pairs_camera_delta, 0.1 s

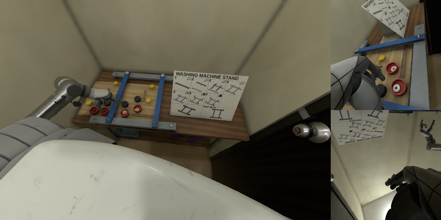R 281 406 368, 49 -67 -55, -60 -72 35, 104, tips 9 -10 133, 25 112 135, 7 113 135, -11 113 131. L -336 -20 705, -1 60 80, -85 42 -32, 59, tips 10 1 134, 16 -101 135, 7 -47 80, -11 -43 71. Base. Camera 719, 0 -53 -85

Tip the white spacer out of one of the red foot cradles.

R: position x=+0 y=-1 z=+1 rotation rx=+0.0 ry=-0.1 rz=+0.1 thumb thumb_x=+0 thumb_y=+0 thumb_z=+0 index index_x=+0 index_y=+0 index_z=+0 middle middle_x=+0 middle_y=+0 middle_z=+0 ring ring_x=+0 ring_y=+0 ring_z=+0 | L: position x=+27 y=-10 z=+18 rotation rx=-8.0 ry=+6.9 rz=+11.0 grip=-12 thumb thumb_x=+2 thumb_y=-10 thumb_z=+0 index index_x=+0 index_y=+5 index_z=+0 middle middle_x=+0 middle_y=+0 middle_z=+0 ring ring_x=+0 ring_y=+0 ring_z=+0 | base forward=+0 left=+0 turn_left=+0.0
